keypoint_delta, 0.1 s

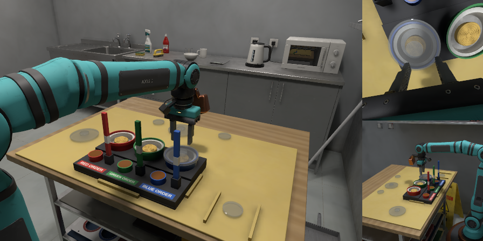R 11 400 739, 0 100 0, -89 0 46, 52. Camera 527, 1 41 91, 100 -2 0

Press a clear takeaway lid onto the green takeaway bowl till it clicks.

R501505569505501497494501502
